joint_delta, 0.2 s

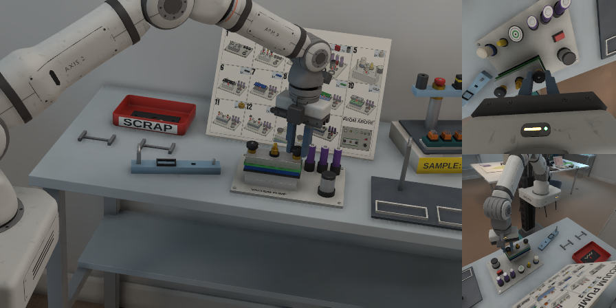R joints 56 55 64 0 61 150, 446 -572 103, 0 0 -100, -43 -90 1, 24. Torso joints 480. Base. Camera -1063 -479 863, 89 3 -46, 7 -99 7

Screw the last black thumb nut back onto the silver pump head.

R500500503503494498492
